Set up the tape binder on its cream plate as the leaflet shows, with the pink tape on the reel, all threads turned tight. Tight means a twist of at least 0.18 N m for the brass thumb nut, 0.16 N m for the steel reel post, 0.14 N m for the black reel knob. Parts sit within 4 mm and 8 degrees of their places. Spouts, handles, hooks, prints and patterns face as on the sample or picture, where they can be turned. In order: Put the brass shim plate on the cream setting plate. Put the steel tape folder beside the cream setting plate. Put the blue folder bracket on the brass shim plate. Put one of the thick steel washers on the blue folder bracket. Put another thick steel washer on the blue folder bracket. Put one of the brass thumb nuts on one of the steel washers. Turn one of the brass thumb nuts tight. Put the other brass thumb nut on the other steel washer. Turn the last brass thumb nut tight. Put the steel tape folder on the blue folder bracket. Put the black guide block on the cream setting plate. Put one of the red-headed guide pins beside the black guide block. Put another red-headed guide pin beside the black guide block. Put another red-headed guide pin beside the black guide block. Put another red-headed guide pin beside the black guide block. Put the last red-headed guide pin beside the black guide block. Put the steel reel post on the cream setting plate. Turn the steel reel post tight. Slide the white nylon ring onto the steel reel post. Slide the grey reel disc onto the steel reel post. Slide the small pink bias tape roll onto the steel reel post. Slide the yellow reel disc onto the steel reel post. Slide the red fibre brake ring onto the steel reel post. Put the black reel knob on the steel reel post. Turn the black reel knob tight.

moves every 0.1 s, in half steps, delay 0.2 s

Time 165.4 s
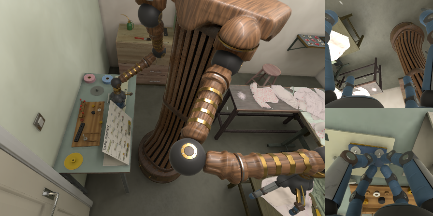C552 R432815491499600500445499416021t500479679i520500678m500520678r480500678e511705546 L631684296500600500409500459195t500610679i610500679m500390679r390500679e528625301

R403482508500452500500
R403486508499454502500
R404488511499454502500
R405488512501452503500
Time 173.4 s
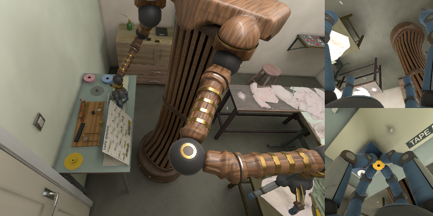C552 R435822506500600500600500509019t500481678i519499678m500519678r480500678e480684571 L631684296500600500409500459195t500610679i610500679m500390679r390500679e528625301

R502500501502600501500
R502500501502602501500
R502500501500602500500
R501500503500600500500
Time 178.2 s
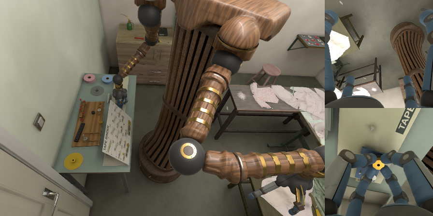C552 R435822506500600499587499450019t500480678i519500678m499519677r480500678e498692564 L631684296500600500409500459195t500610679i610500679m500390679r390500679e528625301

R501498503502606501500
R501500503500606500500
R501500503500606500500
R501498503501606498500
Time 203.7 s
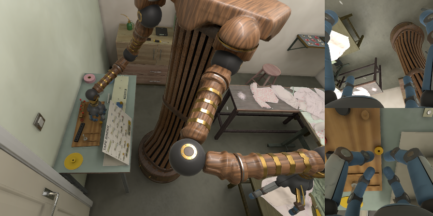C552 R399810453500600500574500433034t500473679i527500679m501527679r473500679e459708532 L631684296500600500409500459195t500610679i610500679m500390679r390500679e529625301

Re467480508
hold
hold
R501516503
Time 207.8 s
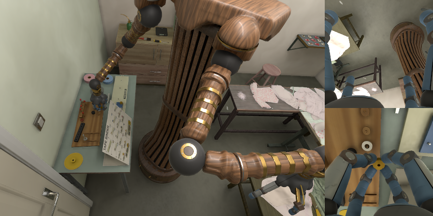C552 R397813484500600500580500440020t500480679i520500678m499520678r480500678e455693553 L631684296500600500409500459195t500610679i610500679m500390679r390500679e529625301

R575494530501424498500
R582494511501418498500e494466530
R582498500501418498500e524490520
R585502495499418497500e506488514
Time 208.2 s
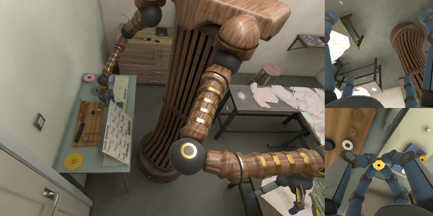C552 R411812493499600501599501486020t500480679i520500679m499520678r480500678e453681565 L631684297500600500409500459195t500610679i610500679m500390679r390500679e529625301

R580504495498418499500e497486510
R569510496500418500500e475486501
R555514496501420498500e445480489
R534518499501438498500e440482482
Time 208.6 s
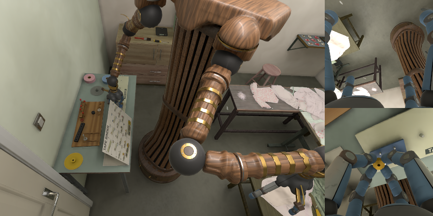C552 R429813491499600500588501548020t500480679i520500678m499520678r480500678e456678569 L631684296500600500409500459195t500610679i610500679m500390679r390500679e528625301

R516518499498458499500i486498492m502486493e454490480
R508512502500478500500
hold
hold
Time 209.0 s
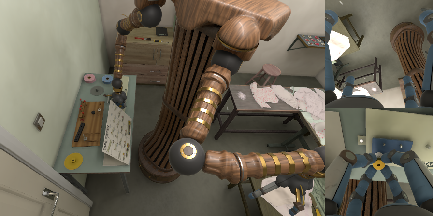C552 R435817491500600500562500579020t500480679i520500678m500520678r480500678e445675566 L631684296500600500409500459195t500610679i610500679m500390679r390500679e528625301

hold
hold
hold
hold
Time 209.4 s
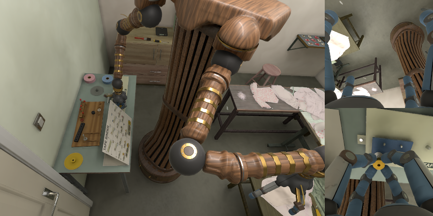C552 R436817491499600500559500580020t500480679i520500678m500520679r480500678e445675566 L631684296500600500409500459195t500610679i610500679m500390679r390500679e529625301

R501500498
hold
R502498501
hold
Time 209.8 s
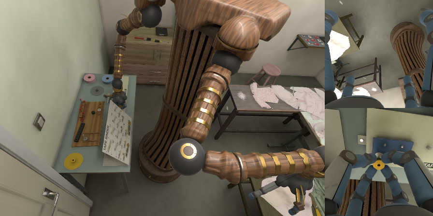C552 R436818490500600500560500580020t500480679i520500678m500520679r480500678e445675565 L631684296500600500409500459195t500610679i610500679m500390679r390500679e528625301

hold
R502500501
R499504502
R499508502
R500510500
R502508501
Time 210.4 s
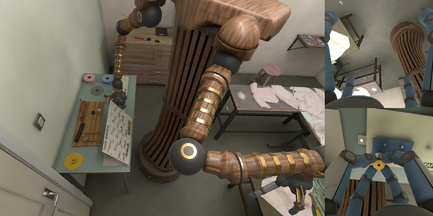C552 R436818491499600500560500580020t500480679i520500678m500520679r480500678e444675565 L631684296500600500409500459195t500610679i610500679m500390679r390500679e528625301

R502508501
R502508501
R502508501
R502506501i486499493m500486492r513500493
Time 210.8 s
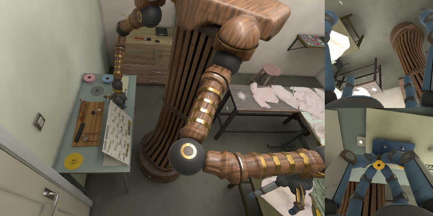C552 R435820491499600500560500580020t500480679i520500678m500520679r480500678e445676564 L631684296500600500409500459195t500610679i610500679m500390679r390500679e528625301

hold
hold
hold
R502500501498542499500
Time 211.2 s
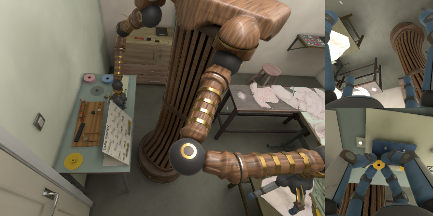C552 R435822491499600500560500580020t500480679i520500678m500520678r480500678e445677563 L631684296500600500409500459195t500610679i610500679m500390679r390500679e528625301

R502500501498584499500
R502498501500598500500e622552510
R504498502500598500500
R502500501500598500500
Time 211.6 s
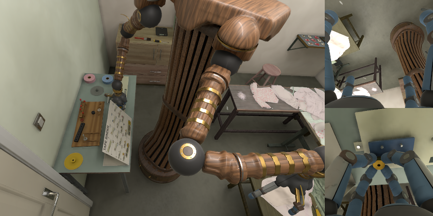C552 R435822490500600500581500558020t500480679i520500678m500520678r480500678e455681566 L630684296500600500409500459195t500610679i610500679m500390679r390500679e528625301

R502500501502598501500
R502498501502598501500i486501492m500487493r513499493
R502500501500598500500e609548455
R504500502500598500500
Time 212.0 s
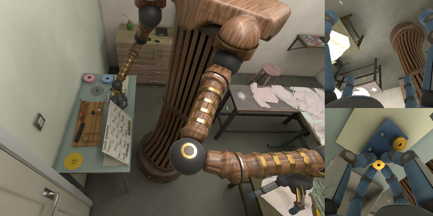C552 R435822490500600500599500487020t500480679i520499678m500519678r480500678e481692563 L631684296500600500409500459195t500610679i610500679m500390679r390500679e528625301

R504498502500598500500
R502500501500598500500
R502500501501598498500
R504498502501598498500
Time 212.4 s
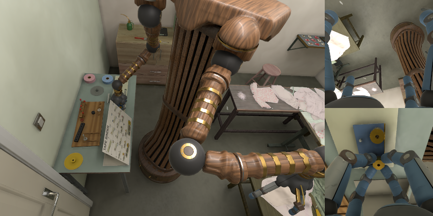C552 R435822490500600499563500422020t500480679i520500678m500520678r480500678e503702553 L631684296500600500409500459195t500610679i610500679m500390679r390500679e528625301

R504500502502598501500
R504500502502598501500
R504500502500598500500
R504500502499598497500
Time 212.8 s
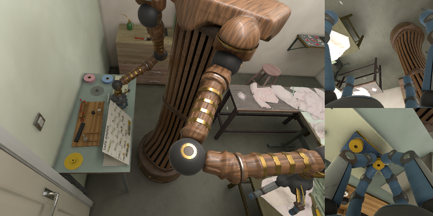C552 R435822490500600500493500400020t500480679i520500678m499520678r480500678e518708538 L631684296500600500409500459195t500610679i610500679m500390679r390500679e528625301

R504500502501598498500t500508496i490500495m500490495r510499495
R502500501500598500500t500503499i497500499m500496499r504499499
R502500501500584500500t500499500i501500500m500501500r499500500
R502500501500512500500t500498500i501500500r499500500
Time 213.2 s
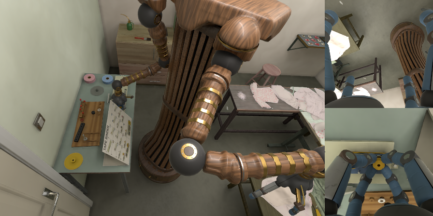C552 R435822491500600500433500426020t500480678i520500678m499520678r480500678e526712523 L631684296500600500409500459195t500610679i610500679m500390679r390500679e528625301

R504500502500436500500i502500499m500501499r498500499
R501502503498402499500t500498499i503500499m501502499r498500499
R498502504498398499500t500495500i505500500m501505500r496500499
R500500504500398500500r496500500
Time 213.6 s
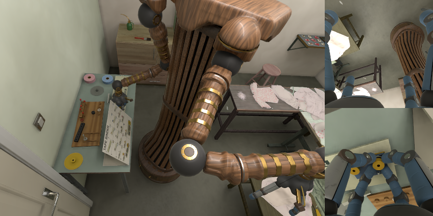C552 R436822490499600500414500449024t500478679i521501678m499522679r477500679e528712521 L631684296500600500409500459195t500610679i610500679m500390679r390500679e528625301

R501498503500400500500i504500502
R502500501500400500500i502500501
R499500502500400500500m500501500
R501500503500400500500
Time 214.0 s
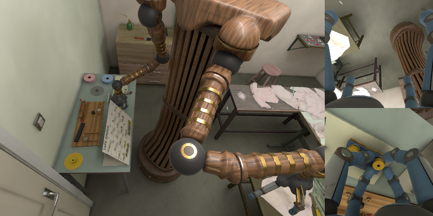C552 R436822491500600500484500401033t500473679i526500678m500526679r473500678e519709536 L631684296500600500409500459195t500610679i610500679m500390679r390500679e528625301

R501498503500400500500
R499498502497400501500
R498500504498400499500
R501500503498400499500
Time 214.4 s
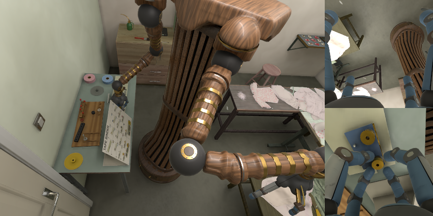C552 R436822490500600501550501413034t500473679i527501679m500527679r473500678e505703551 L631684296500600500409500459195t500610679i610500679m500390679r390500679e528625301

R501498503498400499500
R501498503498400499500
R502498501498400499500
R502498501500400500500
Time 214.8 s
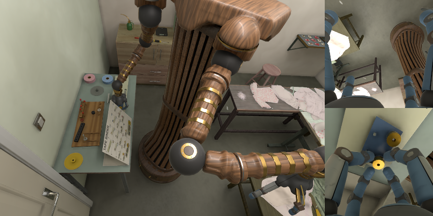C552 R435822491500600501599500483034t500473679i527501679m500527679r473500678e483694563 L631684296500600500409500459195t500610679i610500679m500390679r390500679e528625301

R501498503500400500500
R501500503498400499500e379448488
R501498503498400499500t500502500i497499500m500498500r502500500
R501498503498400499500t500505500i495499500m500495500r504500500
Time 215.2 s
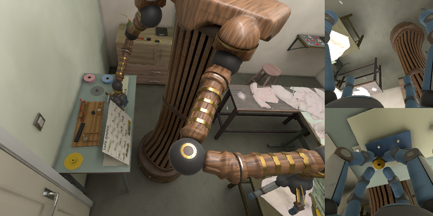C552 R436822490500600501582500558034t500473679i527501679m500527679r473500678e456682565 L631684296500600500409500459195t500610679i610500679m500390679r390500679e528625301

R501498503498408499500e388454450
R502500501500444500500t500505500i495500500m500495500r504500500
R502500501500482500500t500505500i495500500m500495500r504500500
Rr504500500
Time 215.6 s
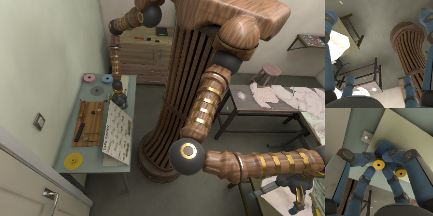C552 R435821491499600500527500596029t500476679i524500679m500525679r475500679e430671558 L631684296500600500409500459195t500610679i610500679m500390679r390500679e528625301

Rt500501500i498500499m500499499r501500500
Rt500503498i494501497m500495497r504500498
Rt500507496i489501494m500490494r508500495
R502498501501524498500t500510494i484501491m500486492r513500492
